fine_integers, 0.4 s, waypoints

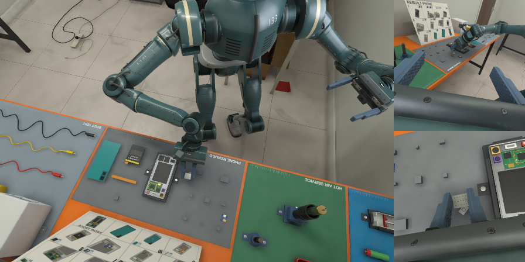R 508 -300 45, 59 -24 -77, -37 -93 0, 25. L 424 201 260, 13 -98 -12, -99 -13 -3, 110. Base. Camera 701 -282 797, -44 5 -90, 17 98 -2
50795,-30047,4471,27934,-5407,9964,2526,42437,20098,25995,13855,-12545,12647,11000,0,0,0

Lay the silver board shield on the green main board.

51436,-39225,4304,27742,-5908,9868,2165,42442,20092,25989,13859,-12547,12645,11000,-15,-19,-1
